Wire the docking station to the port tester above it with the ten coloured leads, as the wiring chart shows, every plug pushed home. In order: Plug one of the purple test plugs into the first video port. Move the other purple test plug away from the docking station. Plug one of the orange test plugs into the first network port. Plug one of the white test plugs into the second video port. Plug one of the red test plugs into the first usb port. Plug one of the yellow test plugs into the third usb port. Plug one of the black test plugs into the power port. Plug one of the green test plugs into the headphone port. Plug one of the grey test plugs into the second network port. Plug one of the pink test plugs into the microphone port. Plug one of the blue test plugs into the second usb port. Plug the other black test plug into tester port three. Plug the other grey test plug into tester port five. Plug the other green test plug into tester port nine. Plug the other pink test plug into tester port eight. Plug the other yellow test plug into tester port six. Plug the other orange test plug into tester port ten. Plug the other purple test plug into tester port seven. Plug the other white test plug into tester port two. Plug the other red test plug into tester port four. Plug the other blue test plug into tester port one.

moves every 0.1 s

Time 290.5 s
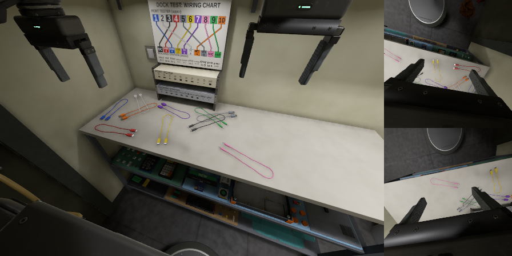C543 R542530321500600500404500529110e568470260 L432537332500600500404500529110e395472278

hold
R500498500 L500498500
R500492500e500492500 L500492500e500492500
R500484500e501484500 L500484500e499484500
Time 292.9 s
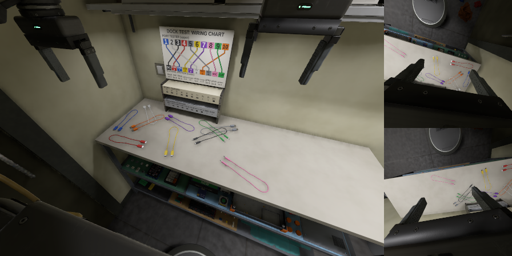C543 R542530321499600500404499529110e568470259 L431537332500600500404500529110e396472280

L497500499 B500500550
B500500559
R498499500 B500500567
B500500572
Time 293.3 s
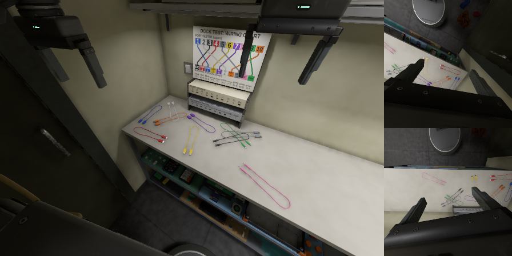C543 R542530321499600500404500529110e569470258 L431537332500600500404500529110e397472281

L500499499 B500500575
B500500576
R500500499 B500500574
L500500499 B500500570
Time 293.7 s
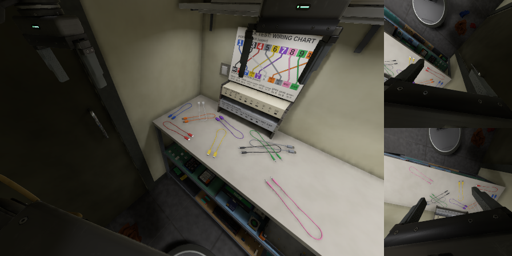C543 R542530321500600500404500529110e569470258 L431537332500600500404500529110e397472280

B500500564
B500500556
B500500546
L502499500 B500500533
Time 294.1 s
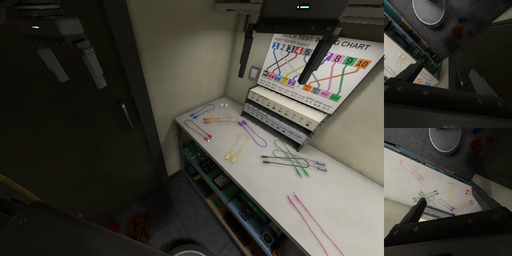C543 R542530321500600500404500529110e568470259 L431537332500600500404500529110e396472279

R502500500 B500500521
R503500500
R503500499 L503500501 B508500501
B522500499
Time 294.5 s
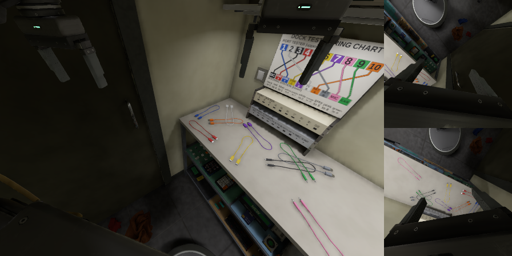C543 R542529321500600501404500529110e568470261 L432537332500600500404500529110e396472279

B537500500
B548500500
B555500500
B557500500
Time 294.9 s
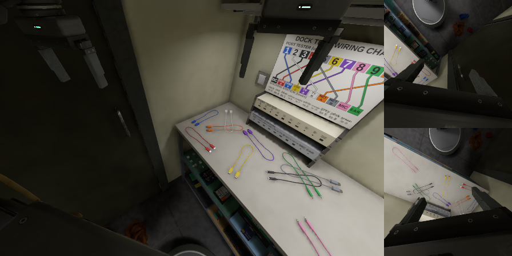C543 R542530321500600500404500529110e567470256 L432537332500600500404500529110e394472274

B554500500
B545500500
B533500500
B519500500
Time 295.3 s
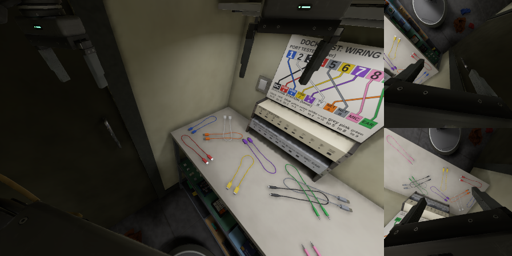C543 R542530321499600500404499529110e567470258 L432537332500600499404500529110e395472276

B506500497
R498498495 B500500489
B499500478
B499500466
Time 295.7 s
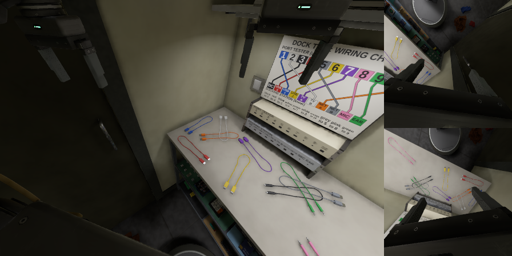C543 R542530321500600500404500529110e568470262 L432537332500600500404500529110e396472278

R504501502 B500500456
L504501504 B500500446
R503501501 B500500438
B500500431
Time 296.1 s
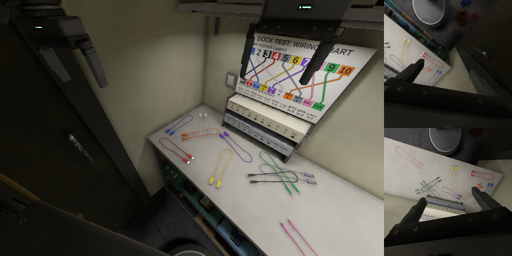C543 R543530320500600500404500529110e567470261 L432538332500600500404500529110e394472275

B500500426
B500500423
L501499500 B500500422
R501500501 B500500424
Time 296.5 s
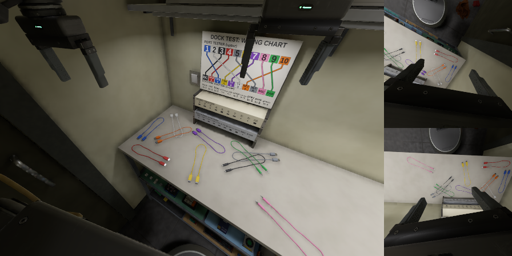C543 R543530321499600500404499529110e567470262 L432537332500600500404500529110e394472275

B500500426
B500500430
B500500435
B500500442
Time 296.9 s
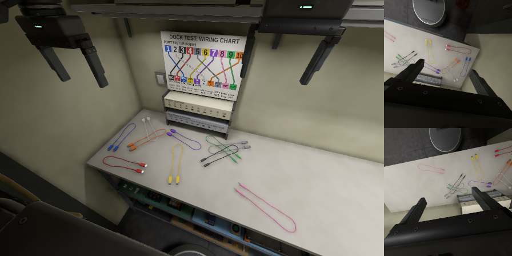C543 R543530321499600500404499529110e567470262 L432537332500600500404500529110e394472276

B500500451
B500500461
R498500500 L498501499 B500500472
B500500484
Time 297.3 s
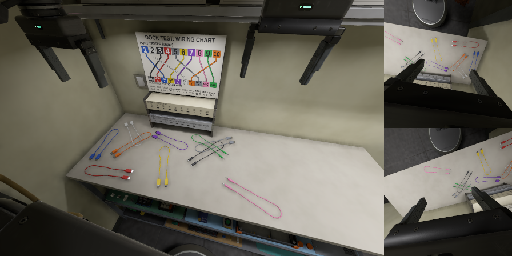C543 R543530321499600500404499529110e568470260 L432537332500600500404500529110e395472278

R497499500 L497500499
hold
R499500500
hold
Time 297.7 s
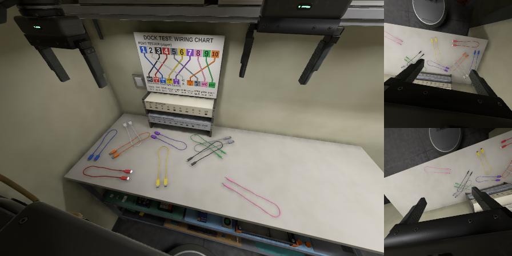C543 R542530321500600500404500529110e568470260 L432537332500600500404500529110e396472278

hold
hold
hold
hold
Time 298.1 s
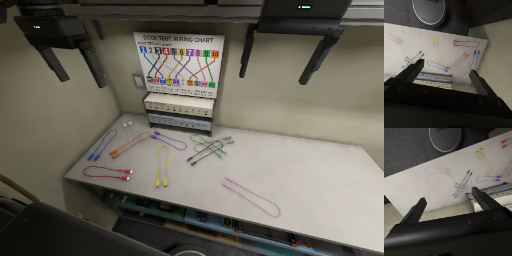C543 R542530321499600500404499529110e568470260 L432537332500600500404500529110e395472278

R503503499499496500492
R509507497499490500470
R518513495498482501500
R525519494497474501462
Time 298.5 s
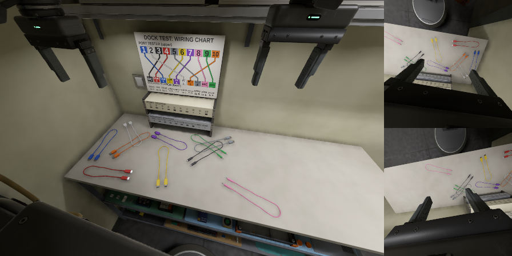C543 R547534319499600498401499511074e573470260 L432537332500600500404500529110e396472278

R532525492495467500500
R535528492495462499483
R536528492495461498500
R535528492495461498500e518504501
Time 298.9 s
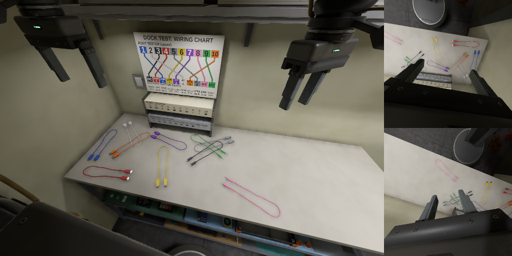C543 R562546316504600491409500458050e582471259 L432537332500600500404500529110e395472278

R535529492495460497500e520508504
R536529492496460496500e518507503
R536529493497460496500e520508502
R536529493497460495500e522508501
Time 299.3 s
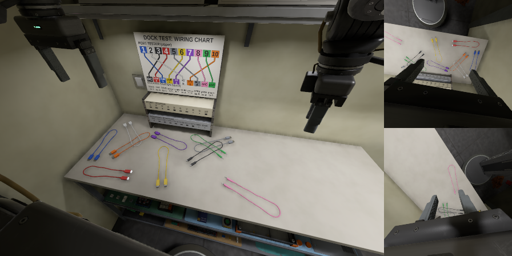C543 R576558313514599491447500415050e590474260 L432537332500600500404500529110e395472278

R534529493497459495500e527512502
R534528494498460495500e528511499
R533528494499460495500e528510494
R533528494500460494500e534515493
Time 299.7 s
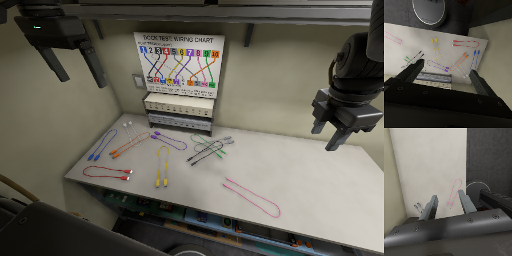C543 R590570310524597500503499400050e602479259 L432537332500600500404500529110e395472278

R532528493501460494500e539519491
R532529494502460495500e541520488
R532529494502460495500e548527484
R531529493503460496500
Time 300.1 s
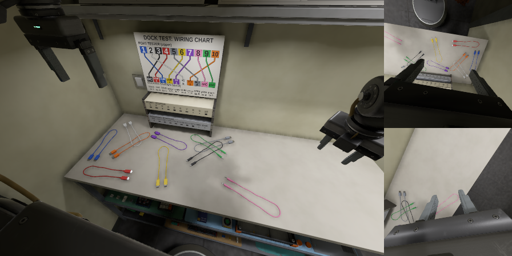C543 R604582308526595518558500418050e620488255 L432537332500600500404500529110e395472278

R530529493504460496500e554539472
R531529492504460496500e557549465
R530529492504461497500e557559456
R530529491504461498500e552567447
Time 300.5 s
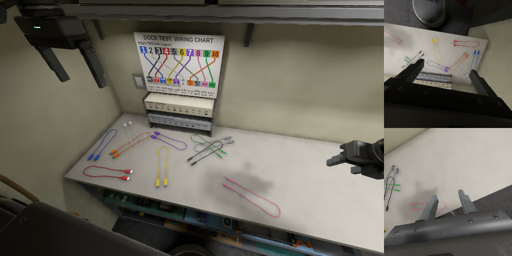C543 R616595304514592535593500462050e643508240 L432537332500600500404500529110e395472278

R527526492505464499500e540566446
R523523492504469499500e528558451
R516516494503478499500
R509510497502485499500
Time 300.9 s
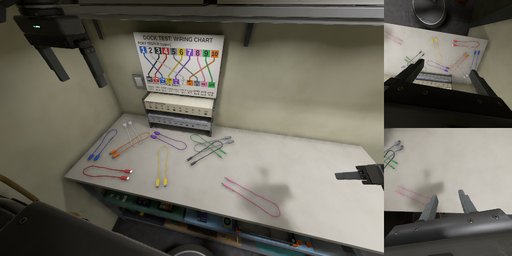C543 R625603302499590543600500501050e654531221 L432537332500600500404500529110e395472279

R504504499
R500501500500498500500
hold
hold
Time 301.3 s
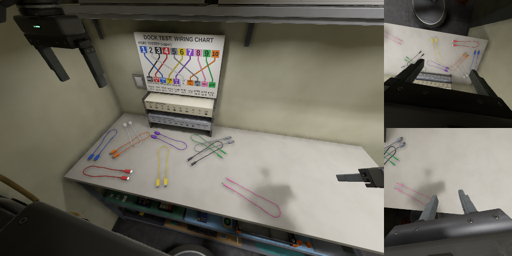C543 R626604301498590543600500505050e656533218 L432537332500600500404500529110e396472278

hold
hold
R500500500 L496500500501501500500
L491500501501502499500
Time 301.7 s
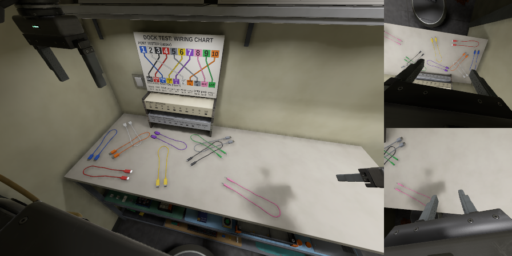C543 R626604301498590543600500505050e655533218 L431537332500600501405500530110e395472278

L486500501502503498500
L480500501503504498500
L474501501505506498500e481507485
L469503501506508498500e477509482
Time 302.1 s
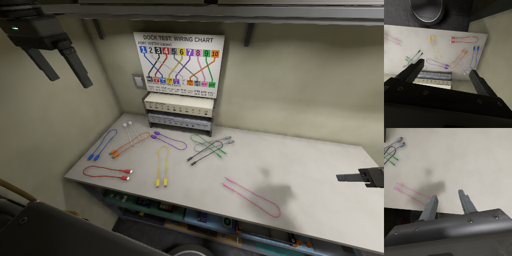C543 R626604301498590543600500505050e656533218 L422537333504600506407501537110e389475274

L465506500506510497500e473513480
L462509499506511497500e470518480
L459513499507513497500e468522479
L459518499508515498500e467527479
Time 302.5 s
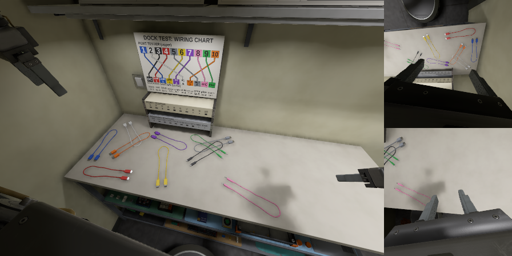C543 R626604301498590543600500505050e656534218 L406542333511598514415501553110e376482266

L460523498508517498500e466532479
L462529498508519498500e466536482
L466535499509521498500e466540484
L472540500509524499500e467545488
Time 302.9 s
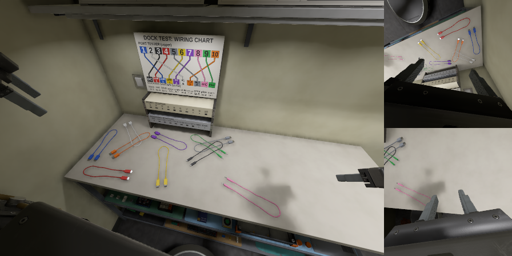C543 R626604302498590544600500505050e656534219 L391555332520596522434496575110e361497258

L479545503510527500500
L488548506510529501500e474551500
L497550508511531502500e478551505
L506549511512533503500e482551512
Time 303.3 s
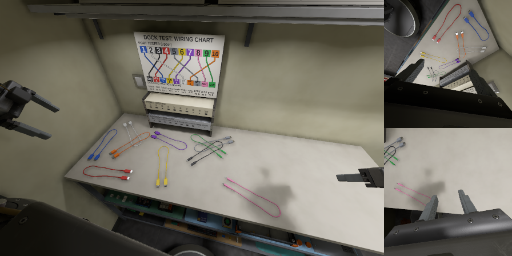C543 R626604301498590543600500505050e656533218 L387575335530592526472482594110e350518257

L515547514513535504500e486549518
L523545516514537505500e491547524
L530541517515539506500e496543529
L535536518515540508500e499537533
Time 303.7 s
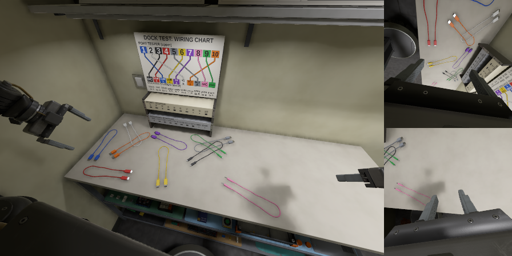C543 R626604301498590543600500505050e656533218 L397594342538589526526463589110e346538267

L538531518516540509500e504532537
L540525518517540510500e506526538
L540518517518540511500e509517537
L537514516518538512500
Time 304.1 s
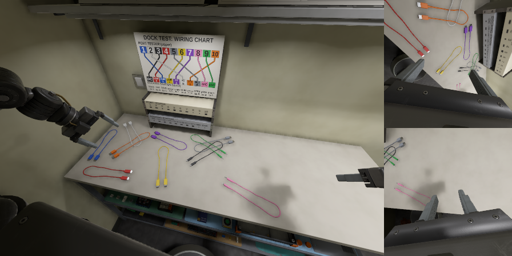C543 R626604301498590543600500505050e656533218 L413603349539588525574453548110e349549282

L535511514517537512500
Re500500499 L533507513516536513500e514502533
L529503512516534513500e514496529
L526500513517533514500e516491528
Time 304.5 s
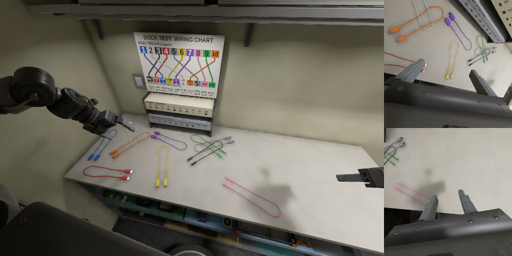C543 R626604301498590543600500505050e656533218 L426606354536589527593464495110e354551296

L522499510515530514500e515490525
L518498508513526513500e513490521
L514497508512523512500e511489517
L511497507510519511500e510489515
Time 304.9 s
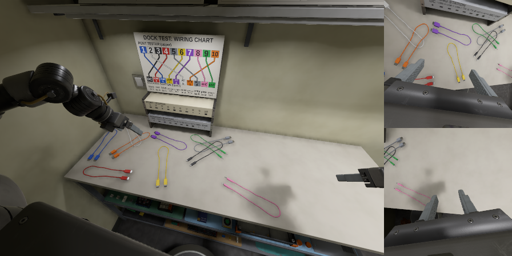C543 R626604301498590543600500505050e656533218 L433605358530590532589486456110e360546305

L508497506508516509500e510489512
L506497504506512507500e507490508
L504497504505509505500
L502498502503506504500
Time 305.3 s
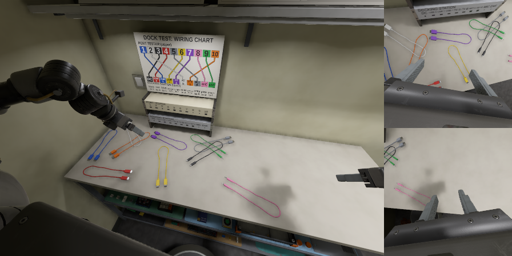C543 R626604301498590543600500505050e656533218 L436604360527590534581499441110e363542309

L501499501502503502500
hold
hold
L500503503500496500500
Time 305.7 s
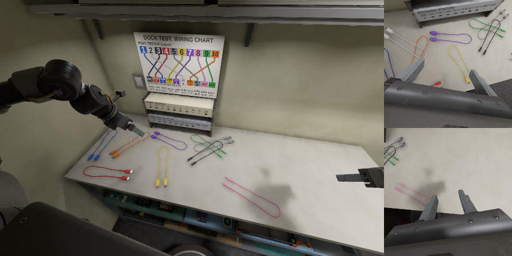C543 R626604301498590543600500505050e656533218 L436604360526590535580500440110e364542310

L500507508500491500487
L501512515501483499500
L502518522502475499460
L502523528502468499469e526498529
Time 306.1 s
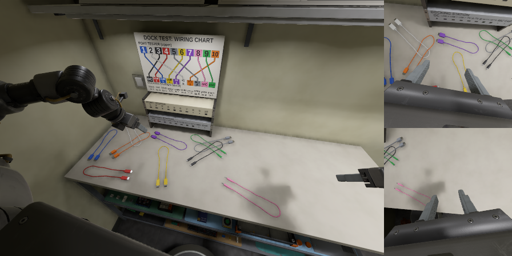C543 R626604302498590543600500505050e656533219 L437610368516589543593500465078e368543315

L502526531502464499465e537497536
L503527531503463500500e544491538
L502528527503462500493e553488539
L500526522503462501500e557487536
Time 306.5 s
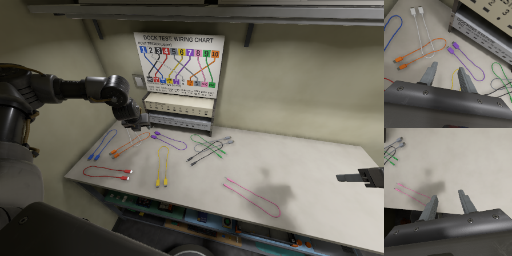C543 R626604301498590543600500505050e656533218 L437622379492588548598499518050e386540330

L498526516503462501500e559492532
L498525512503462502500e560497528
L499525512502463502500e560503524
L501524519502465502500e558513520
